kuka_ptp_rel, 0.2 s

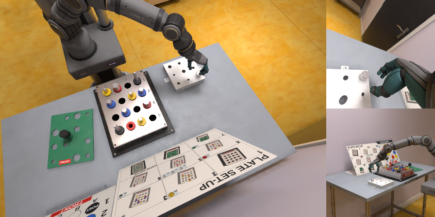R joints -37 38 14 71 -15 36 9, 465 438 91, -1 -1 -100, 70 71 -1, 33, tips 12 16 104, 18 62 105, 3 62 105. Torso joints 493. Base. Camera 786 160 660, -35 13 -93, 39 92 -1

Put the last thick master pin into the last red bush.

PTP_REL {A1 -0.92, A2 2.25, A3 0.17, A4 -2.13, A5 -0.28, A6 -0.03, A7 -0.33}
GRIP(33.3)
